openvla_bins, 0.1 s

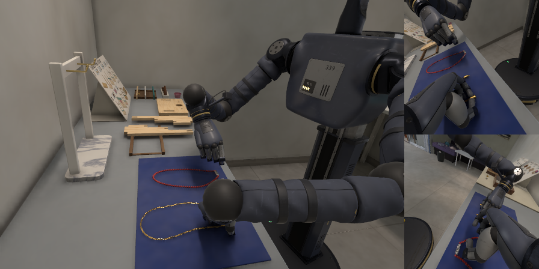R 52 83 724, 20 87 46, 22 42 -88, 19, tips 17 23 106, 17 71 108, 7 43 74, -10 40 66, -21 39 59. L 65 235 580, 19 87 46, 23 42 -88, 0, tips 18 -36 105, 19 -55 107, 7 -44 71, -10 -40 63, -21 -40 56. Base. Camera 1249, 8 -91 -42

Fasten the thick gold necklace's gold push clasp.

128 128 128 128 128 128 52 128 128 128 128 128 128 128 128 128 128 128 128 128 128 128 129 126 127 130 123 127 0 128 128 128 128 128 128 128 128 127 128 128 128 128 128 127 128 128 128
